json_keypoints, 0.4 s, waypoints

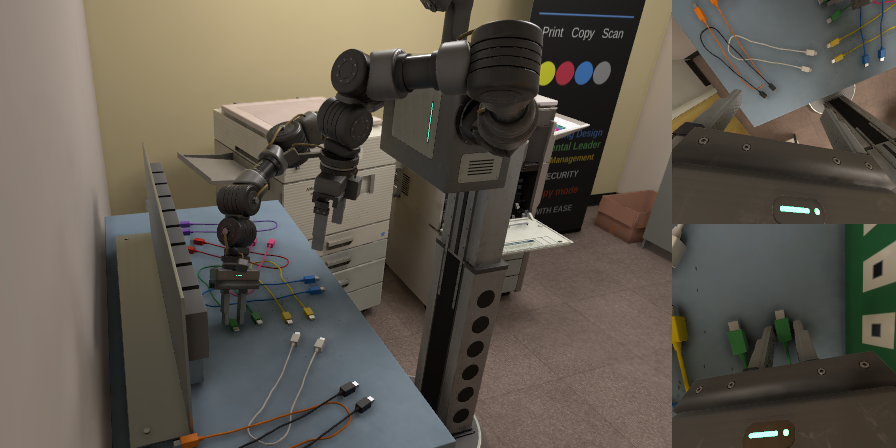R 619 95 21, 16 44 -89, 96 14 24, 27. L 480 321 349, 7 -6 -100, -62 -78 0, 110. Base. Camera 823 1158 789, -36 -83 -43, -93 37 6
{"right": {"points": [599.8, 42.7, 126.8, 596.5, 91.7, 14.8, 641.6, 98.5, 26.3]}, "left": {"points": [472.0, 328.1, 468.9, 439.4, 270.5, 349.6, 520.2, 372.3, 349.2]}, "base": [0.0, 0.0, 0.000]}

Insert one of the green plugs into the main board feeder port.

{"right": {"points": [599.8, 43.0, 126.6, 608.1, 93.7, 17.5, 630.2, 97.0, 23.2]}, "left": {"points": [472.1, 328.0, 468.9, 439.5, 270.4, 349.5, 520.2, 372.3, 349.1]}}
